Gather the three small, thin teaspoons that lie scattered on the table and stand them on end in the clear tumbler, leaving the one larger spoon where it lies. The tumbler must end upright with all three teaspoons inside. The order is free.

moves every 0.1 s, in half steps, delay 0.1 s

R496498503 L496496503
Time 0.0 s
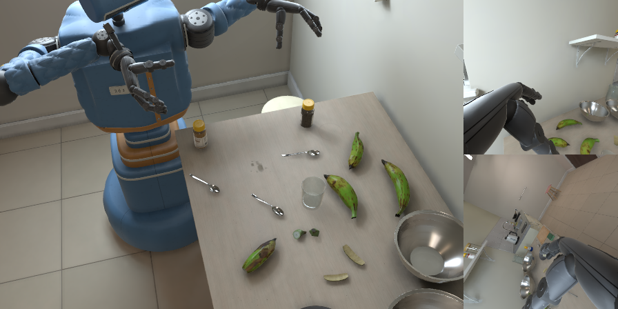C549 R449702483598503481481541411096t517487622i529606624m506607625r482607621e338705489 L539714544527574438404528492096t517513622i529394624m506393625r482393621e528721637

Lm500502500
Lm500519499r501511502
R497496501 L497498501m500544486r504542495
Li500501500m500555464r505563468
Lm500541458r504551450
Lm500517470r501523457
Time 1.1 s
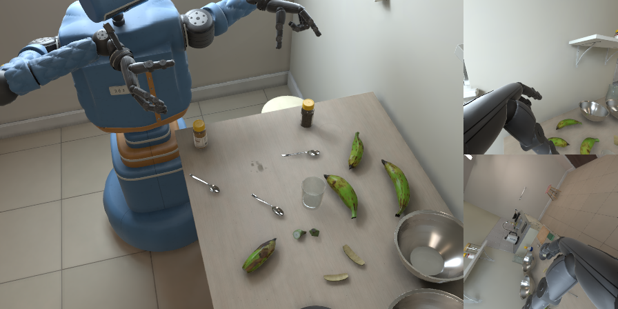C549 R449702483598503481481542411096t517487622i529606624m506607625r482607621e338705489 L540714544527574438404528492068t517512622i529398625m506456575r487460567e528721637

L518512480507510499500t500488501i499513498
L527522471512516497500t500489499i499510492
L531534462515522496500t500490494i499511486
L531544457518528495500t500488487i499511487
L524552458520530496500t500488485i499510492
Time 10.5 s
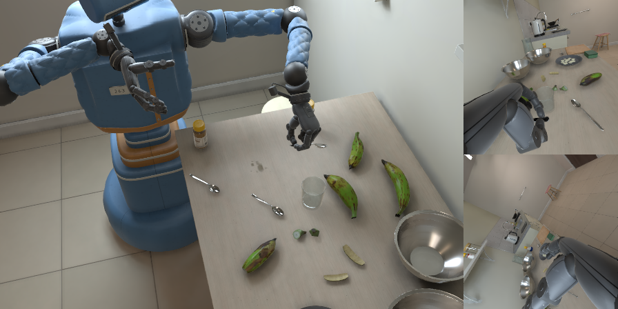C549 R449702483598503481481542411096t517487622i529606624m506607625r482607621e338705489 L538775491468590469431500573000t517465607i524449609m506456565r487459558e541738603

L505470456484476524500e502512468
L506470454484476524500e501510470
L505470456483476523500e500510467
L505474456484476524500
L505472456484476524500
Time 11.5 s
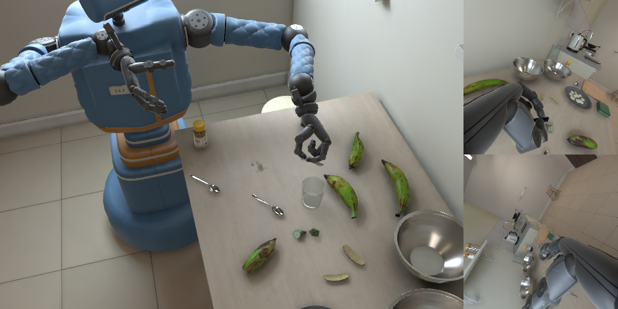C549 R449702483598503481481542411096t517487622i529606624m506607625r482607621e338704489 L542761464456556430410479539000t517465608i524449608m506456565r487459558e541745585

L502490463486478520500
L501494470488482516500
L499496478492488512500
L500498487494492508500
L498496495
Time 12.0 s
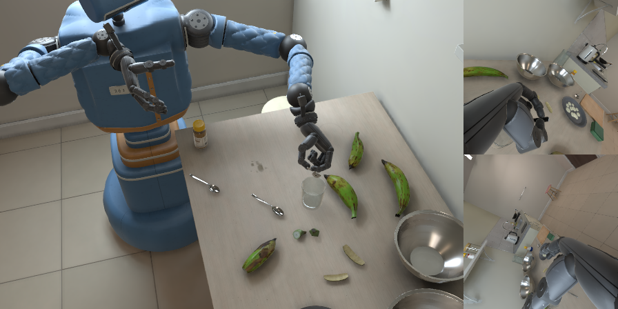C549 R449702483598503481481542411096t517487622i529606624m506607625r482607621e338704489 L543760456460543419409470529000t517465608i524449608m506456565r487459558e540748579

hold
hold
hold
L497504501
L499514502
L499530502
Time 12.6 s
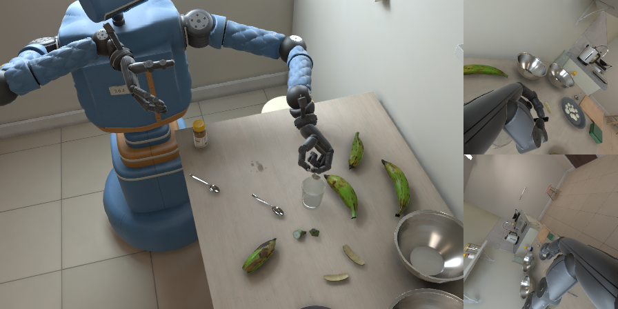C549 R449702483598503481481542411096t517487622i529606624m506607625r482607621e338704489 L543761455460542418409469528000t517465608i524449608m506456565r487459558e539749579

L499542502
L499550502
L499554502
L499552502
L498546504
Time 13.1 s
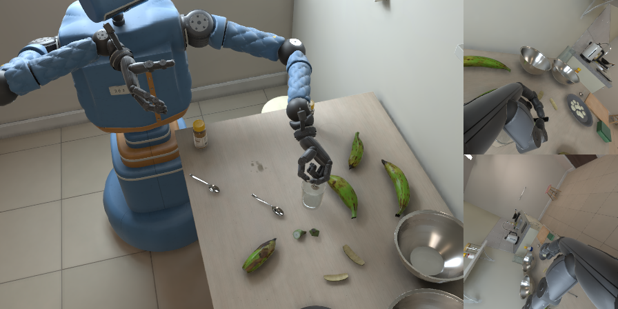C549 R449702483598503481481542411096t517487622i529606624m506607625r482607621e338704489 L544776455460542419409469528000t517465608i524449608m506456565r487459558e539754580

L498534504
L497524501t501496498r500499500
L497514501t501499499i500499499m500500502r500500502
L497506501t501504501i501491500m500500506r500501505
L499500502t500508501i501486501m500501508r500501505
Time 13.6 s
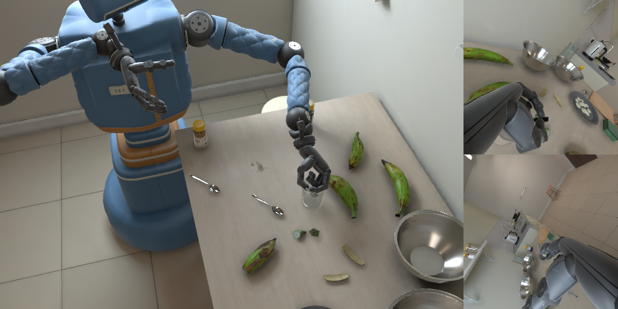C549 R449702483598503481481542411096t517487622i529606624m506607625r482607621e338704489 L544783455460542419409469528000t517466607i525446608m506456568r487459560e538756580

Lt500508501i501488501m500500507r500500506
Lm500500504r500501504
L496496503t500502499
Li500499500
L499492506
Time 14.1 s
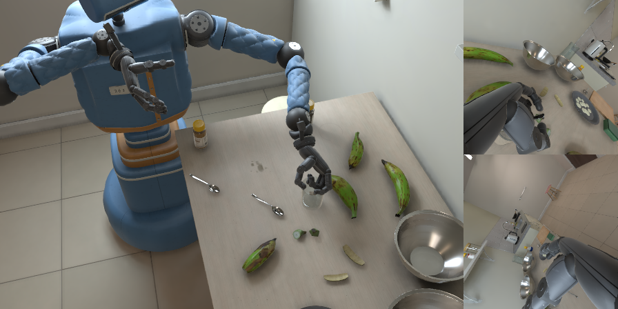C549 R449702483598503481481542411096t517487622i529606624m506607625r482607621e338704489 L544783455460542419409469528011t517473607i526434609m506456575r487460566e538756580

L502484510
L506474516
L507464523
L502458529500504496500
L492460532502510492500
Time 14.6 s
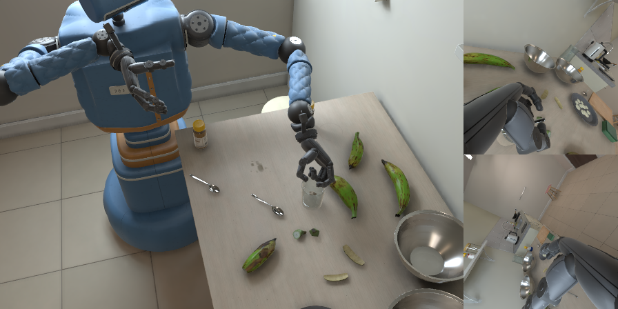C549 R449702483598503481481542411096t517487622i529606624m506607625r482607621e338704489 L545777459460542419409469529012t517473607i526434609m506456575r487460566e539753583

L477470531503516488500
L463482527503522484500
L452492522503526479500
L444498520504528478500
L440500518505530476500
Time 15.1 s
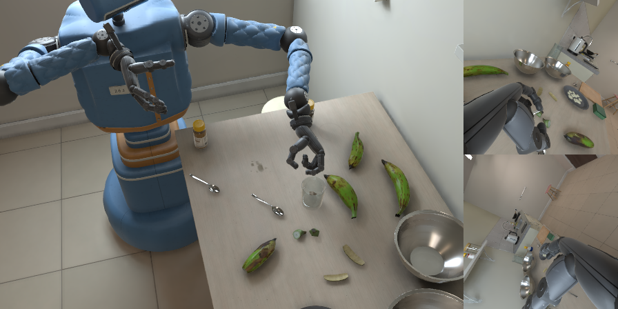C549 R449702483598503481481542411096t517487622i529606624m506607625r482607621e338704489 L537773467453551428412482544012t517473607i526434609m506456575r487460566e541748590

L440502518505530476500
L440504518507530477500
L440506520506530478500
L440506520504530478500
L440506518505530476500
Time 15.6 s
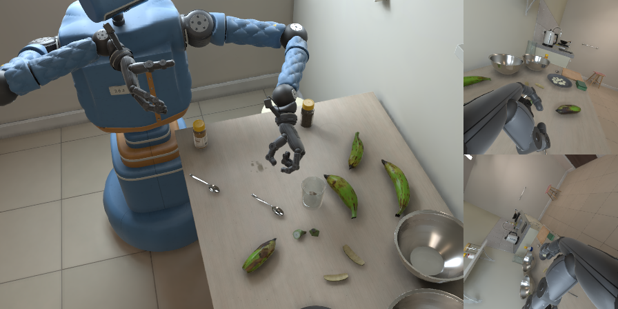C549 R449702483598503481481542411096t517487622i529606624m506607625r482607621e338704489 L519776472448567447427498569012t517473607i526434609m506456575r487460566e541746592

L439506518505530476500e500496487
L439508518504530478500
L438510519504530478500
L438512519507530477500
L438512519507530477500
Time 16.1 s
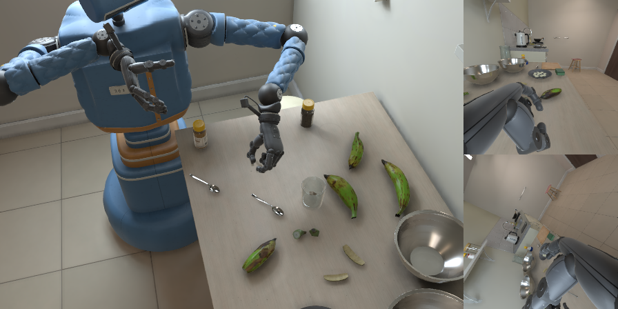C549 R449702483598503481481542411096t517487622i529606624m506607625r482607621e338704489 L503780477453581465450508586012t517473607i526434609m506456575r487460566e541746589

L438514519504530478500
L439514518504528478500
L439516518505528476500
L436518518505530476500
L438518519507530477500
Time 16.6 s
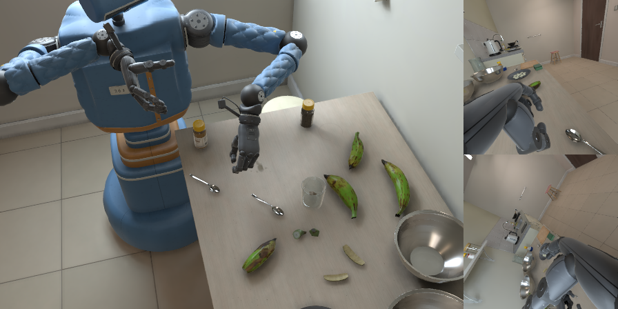C549 R449702483598503481481542411096t517487622i529606624m506607625r482607621e338704489 L487785482464591481478512597012t517473607i526434609m506456575r487460566e540749582

L438518519506530478500
L438520519504530478500
L438524519505528476500
L435524520505528476500
L435524520505530476500
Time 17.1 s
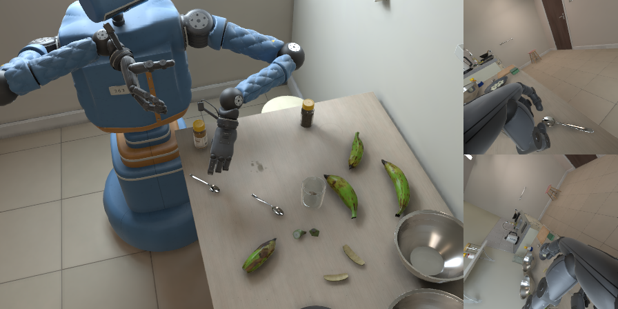C549 R449702483598503481481542411096t517487622i529606624m506607625r482607621e338704489 L472791487480598492505509599012t517473607i526434609m506456575r487460566e538752574

L438522519506530478500
L445520518505526480500e477506450
L453518515503520484500
L466512511502514487500
L476508509502510492500
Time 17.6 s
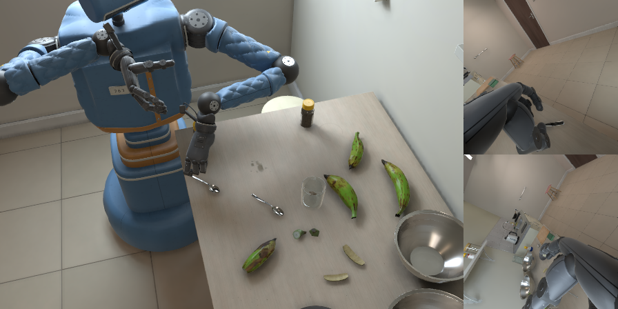C549 R449701483598503481481542411096t517487622i529606624m506607625r482607621e338704489 L458798491497600499529501596012t517473607i526434609m506456575r487460566e532755560

L488500506502506496500
hold
hold
hold
L499504502
L499512502
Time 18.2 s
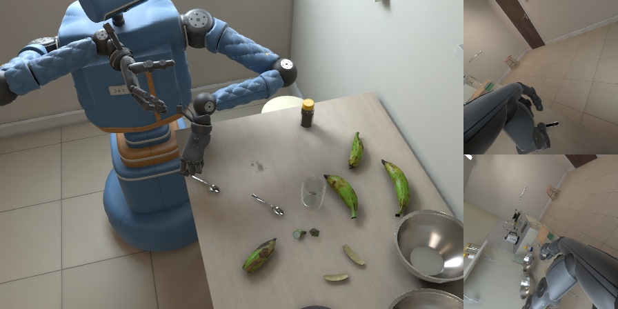C549 R449702483598503481481542411096t517487622i529606624m506607625r482607621e338704489 L457799492500600500533500594012t517473607i526434609m506456575r487460566e530756557

L499522502500502500500
L499530502
L501532503
L499530502
L499526502
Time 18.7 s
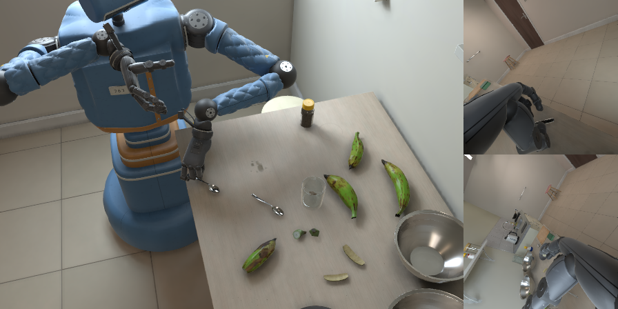C549 R449702483598503481481542411096t517487622i529606624m506607625r482607621e338704489 L457806492500600500534500594012t517473607i526434609m506456575r487460566e530760559

L497518501
L499510502
L499504502
hold
hold
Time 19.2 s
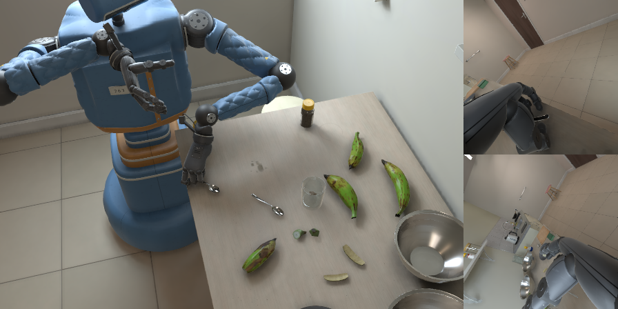C549 R449701483598503481481542411096t517487622i529606624m506607625r482607621e338704489 L457810492500600500534500594012t517473607i526434609m506456575r487460566e530761560

Lt500498500i500502500
L499500502t500495500i499504500
hold
Li499504501
Li499504501
Li499504501
Lt500498500i500505500
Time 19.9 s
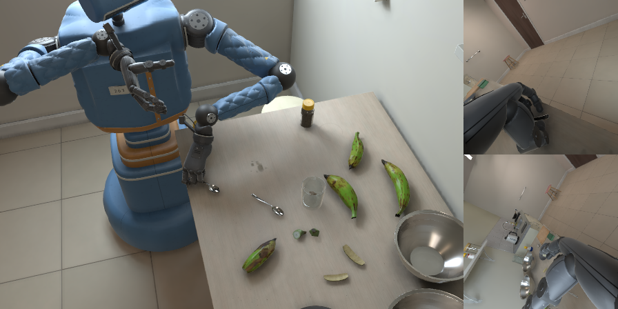C549 R449702483598503481481542411096t517487622i529606624m506607625r482607621e338704489 L457810492500600500534500594004t517468607i525440609m506456575r487460566e530761560

Lt500497500i500505500
Lt500496500i500505500
Li500504500
Lt500497500i500504500
Lt501500500i500501500
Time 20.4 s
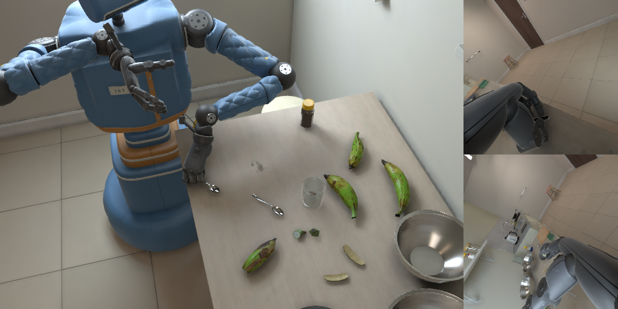C549 R449702483598503481481542411096t517487622i529606624m506607625r482607621e338704489 L457810492500600500534500594000t517465607i524447609m506456575r487460566e530761560

Lt501498499i500502498m500500498r500499498
Lm500500497r500500497
Lt501496499i500504499m500500497r500500497
Lm500500497r500500497
hold
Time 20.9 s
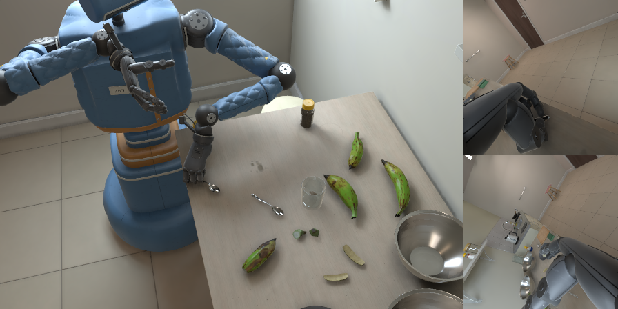C549 R449702483598503481481542411096t517487622i529606624m506607625r482607621e338704489 L457810492500600500534500594000t517465607i524447608m506456572r487460564e530761560

Li500503498m500500497r500500497
hold
Lm500500497r500499497
L499498502
L499494502i500504498m500500497
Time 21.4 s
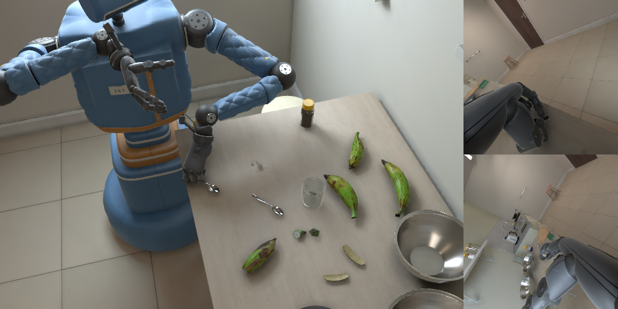C549 R449702483598503481481542411096t517487622i529606624m506607625r482607621e338704489 L457810492500600500534500594000t517465607i524448609m506456567r487459559e530761560

L499486502
L499476502
L499464502
L496454503
L497444501
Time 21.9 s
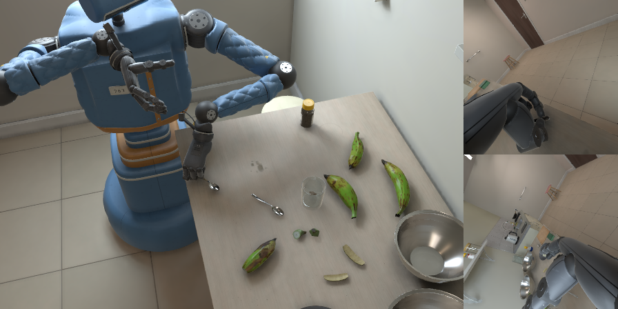C549 R449701483598503481481542411096t517487622i529606624m506607625r482607621e338704489 L457805492500600500534500594000t517465608i524448608m506456565r487459558e530758559

L497442501
L499452502
L497466501
L499482502
hold
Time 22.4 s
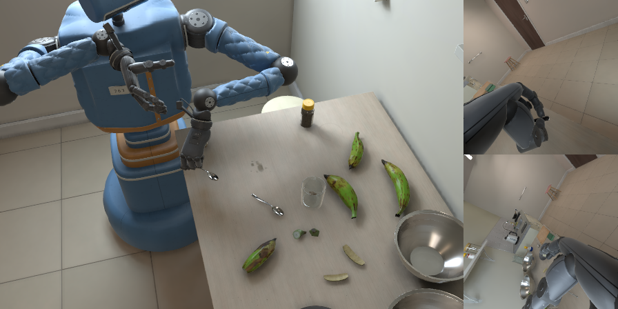C549 R449701483598503481481542411096t517487622i529606624m506607625r482607621e338704489 L457794492500600500534500594000t517465608i524448608m506456565r487459558e531754557

hold
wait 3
L497500501
hold
hold
hold
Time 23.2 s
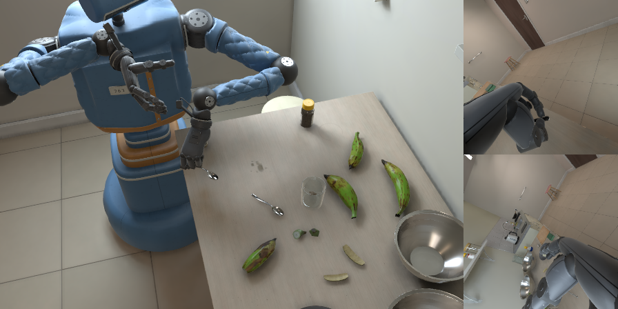C549 R449702483598503481481542411096t517487622i529606624m506607625r482607621e338704489 L457793492500600500534500594000t517465608i524448608m506456565r487459558e531754557

L505494498499496502500
L513490495497492505500
L526484492495486511500
L534478489495480515500
L544472486495476520500
L551470482494472522500
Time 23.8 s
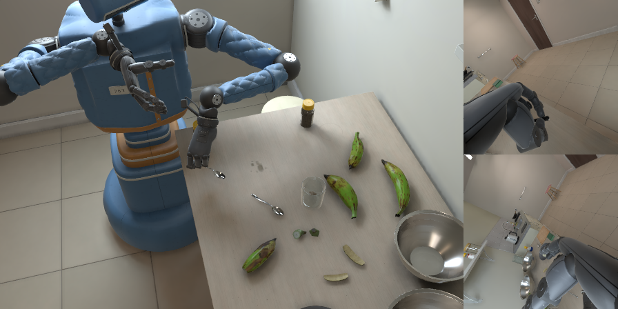C549 R449702483598503481481542411096t517487622i529606624m506607625r482607621e338704489 L463790490491599497521505598000t517465608i524448608m506456565r487459558e535752565

L552470483492470521500
L552470483492470523500
L553472481493470523500
L553472481493470523500
L552472483494470522500
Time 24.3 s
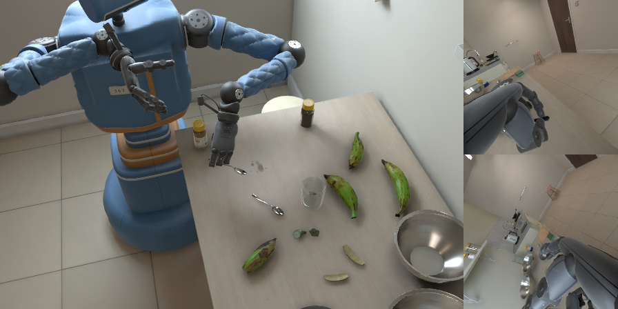C549 R449702483598503481481542411096t517487622i529606624m506607625r482607621e338704489 L477782484472595485492513599000t517465608i524448608m506456565r487459558e539750577

L552472483492468521500
L550474484492468523500
L550476484493470523500
L551476482492470521500
L551476482492470521500
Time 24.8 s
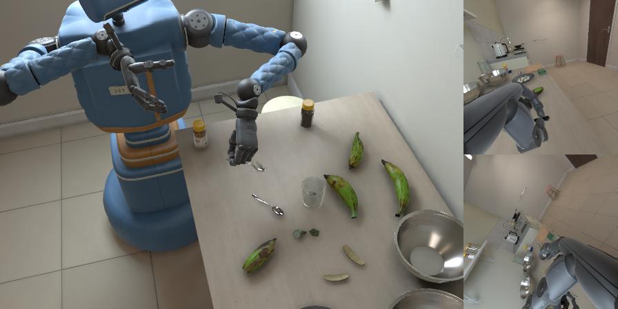C549 R449702483598503481481542411096t517487622i529606624m506607625r482607621e338704489 L490776479460587470463515592000t517465608i524448608m506456565r487459558e540748583

L550476484493470523500
L550478484493470523500
L550480484492470523500
L548480483492470521500
L549478481494468522500
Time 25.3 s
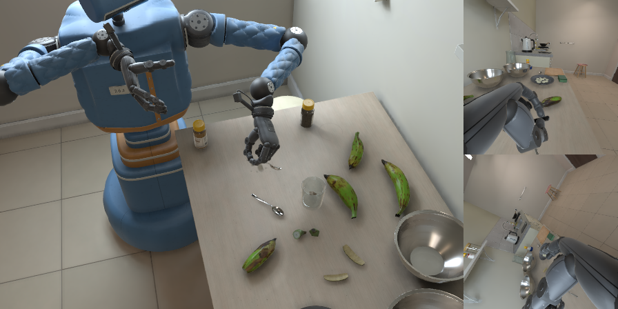C549 R449702483598503481481542411096t517487622i529606624m506607625r482607621e338704489 L504770473453574452437509577000t517465608i524448608m506456565r487459558e541747588

L548478483493468523500e500498496
L548480483492470523500
L550478484492470521500
L548478483494470522500
L548480483493470523500
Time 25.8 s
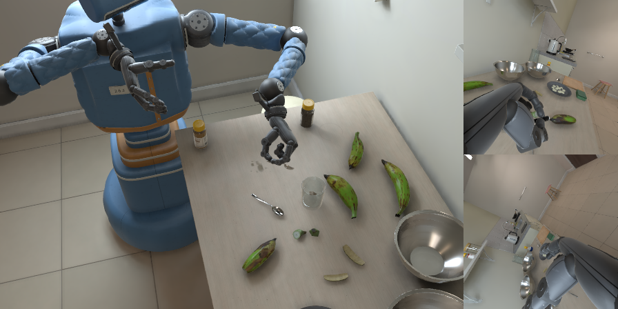C549 R449702483598503481481542411096t517487622i529606624m506607625r482607621e338704489 L520764467456559433415496552000t517465608i524448608m506456565r487459558e541747587

L546480482492470523500
L545482484492468521500
L546484482494468522500
L546488482493470523500
L546492482492470523500
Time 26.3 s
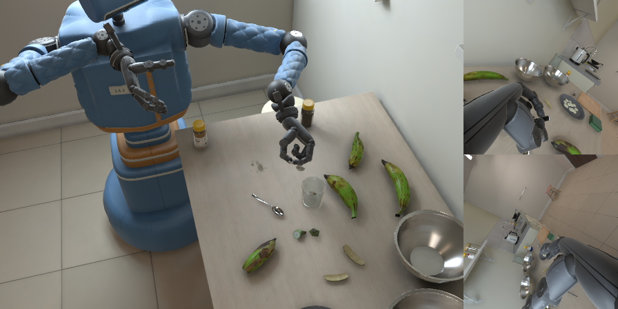C549 R449702483598503481481542411096t517487622i529606624m506607625r482607621e338704489 L533760462465547419406481530000t517465608i524448608m506456565r487459558e540749584

L545496484492470521500
L540498486495472520500
L533498487494478517500
L522498491495484511500
L513500495499490506500
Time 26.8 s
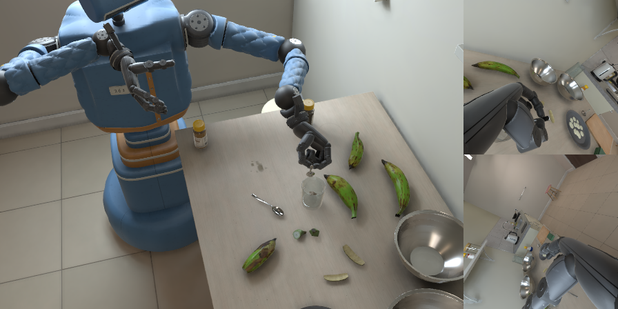C549 R449702483598503481481542411096t517487622i529606624m506607625r482607621e338704489 L546759457480535409407463506000t517465608i524448608m506456565r487459558e538753577

L505498498500494504500
hold
hold
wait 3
L496494503
hold
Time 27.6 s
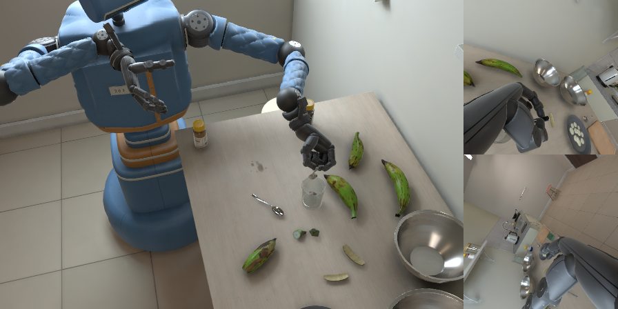C549 R449702483598503481481542411096t517487622i529606624m506607625r482607621e338704489 L548760456482534408408460503000t517465608i524448608m506456565r487459558e538753576

hold
hold
L495504502500502496500
L492514503499502493500
L492528503498504490500
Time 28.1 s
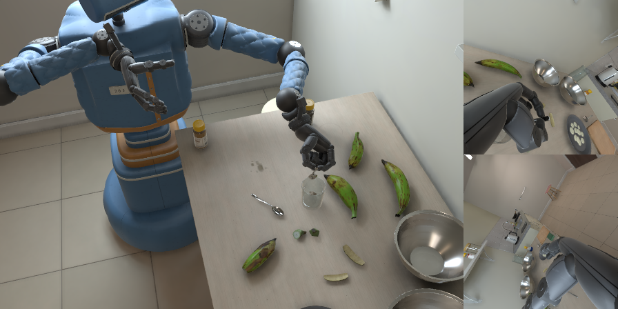C549 R449702483598503481481542411096t517487622i529606624m506607625r482607621e338704489 L547761456482535408407463504000t517465608i524448608m506456565r487459558e538753577

L491538505498504490500
L493546506497502492500
L495550506e499512506
L497550507
L497544507
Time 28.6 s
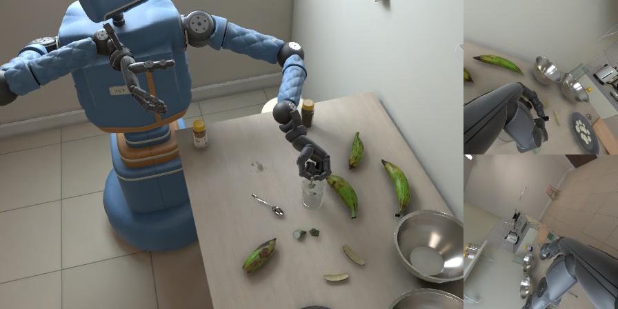C549 R449702483598503481481542411096t517487622i529606624m506607625r482607621e338705489 L546773457482534408406468506000t517465608i524448608m506456565r487459558e538756579

L497534505
L498524504t501497498i500502499r500499500
L498514504t500499500i500501500r500499500
L498508504t500501500i500499500r500501500
Lt500502500i500498500r500501500
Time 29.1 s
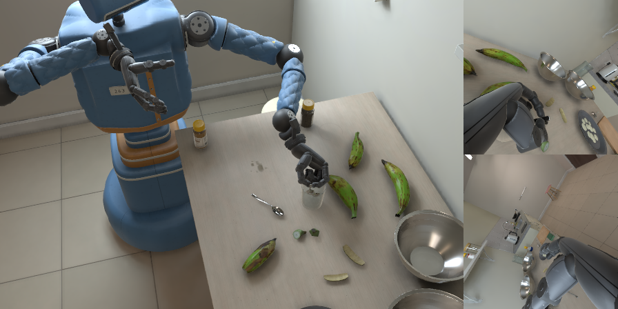C549 R449701483598503481481542411096t517487622i529606624m506607625r482607621e338705489 L546782458482534408406468506000t517465608i524448609m506456565r487458558e538759581

L497496501t500502500i500497500
Lt500503500i500497500
Lt500507500i501490500m500500504r500501504
Lt500508500i501489501m500500506r500501506
Lt500502500i500495501m500500506r500501506
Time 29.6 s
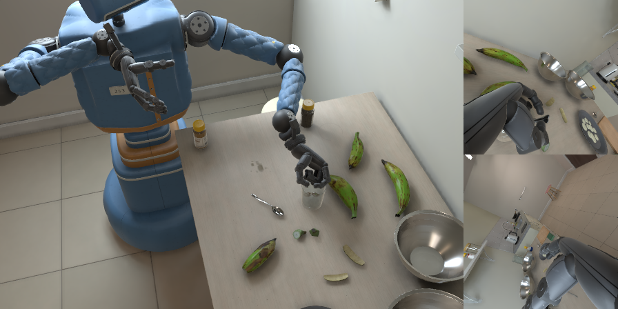C549 R449702483598503481481542411096t517487622i529606624m506607625r482607621e338705489 L546782458482534408406468506006t517471608i525441608m506456567r487460561e538759581

Li500499500m500500505r500500504
Lt500497500m500500504
hold
Lr500500501
Lr500500501
Lr500500501
L498494504t500503499i500496500
L499490506t500503500
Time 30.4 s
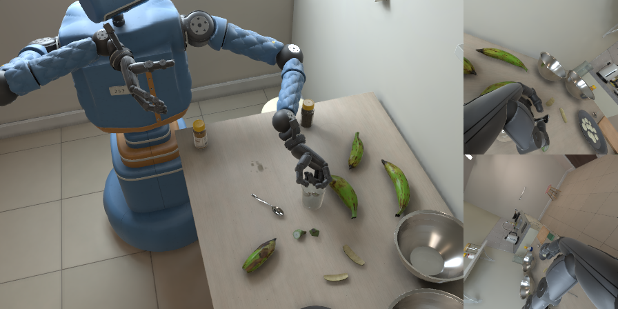C549 R449702483598503481481542411096t517487622i529606624m506607625r482607621e338705489 L546782458482534408406468506007t517470608i525437609m506456574r487460567e538759581

L500480513t500503500
L501470521
L500462529503500499500
L496460531506496501500
L489466528512492503500
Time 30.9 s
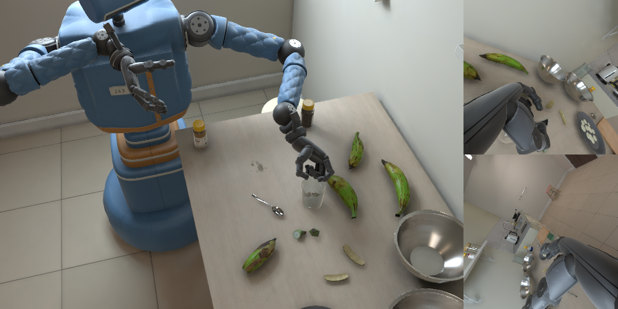C549 R449702483598503481481542411096t517487622i529606624m506607625r482607621e338705489 L546775463483535408405468505012t517473608i526434609m506456574r487460567e539754585

L481478522517488506500
L472488513521484508500
L463500507525482507500
L462508506529480509500
L461510504529480509500
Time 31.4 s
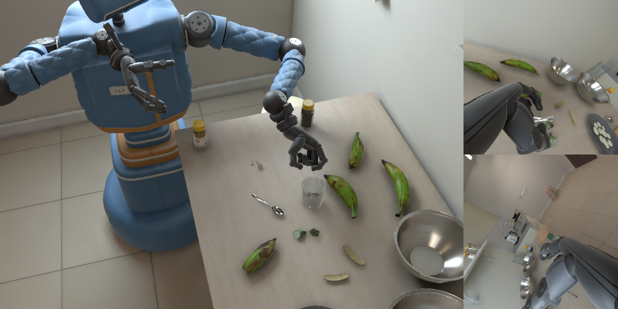C549 R449702483598503481481542411096t517487622i529606624m506607625r482607621e338705489 L540773467493552415408463485012t517473608i526434609m506456574r487460567e538754577

L461510504530478507500
L463512504530478507500
L463514503529478509500e472496432
L462516502529480509500e473482434
L462514502529480509500e473472436
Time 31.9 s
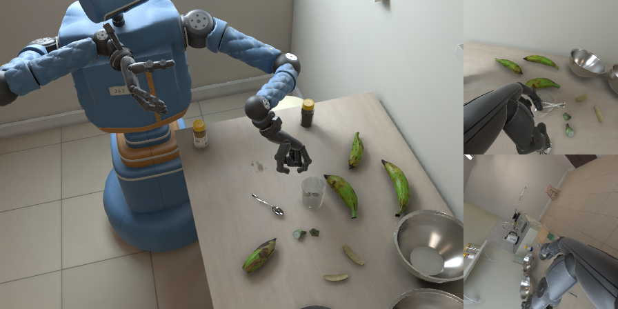C549 R449702483598503481481542411096t517487622i529606624m506607625r482607621e338704489 L532778468502571429417462460012t517473608i526433609m506456574r487460567e533755562

L463516504529478509500e472470438
L463518504530478507500e468470441
L463520503530480507500e464472441
L464520501529480509500e462472445
L463524503529480509500e459472445
